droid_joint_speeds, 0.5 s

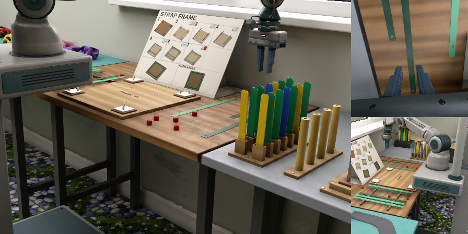R joints 29 69 -27 45 26 71 -50, 611 -436 133, 0 0 -100, -2 100 0, 24. Torso joints 525. Base. Camera -589 -1251 422, 67 68 -31, 72 -70 3

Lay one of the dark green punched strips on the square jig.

[0.02, 0.19, 0.05, -0.03, 0.01, -0.17, 0.00, 0.78, 0.000, 0.000, 0.000, 0.000]
